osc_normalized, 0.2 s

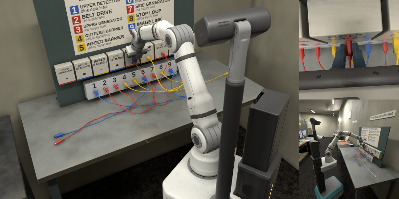R 679 -308 199, 45 -22 -86, -45 -89 -1, 13. Base. Camera -336 871 936, 52 -66 -54, -81 -59 -6

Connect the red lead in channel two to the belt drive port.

[0.001, 0.002, -0.001, 0.000, -0.003, 0.002, 0.57, 0.000, 0.000, 0.000]
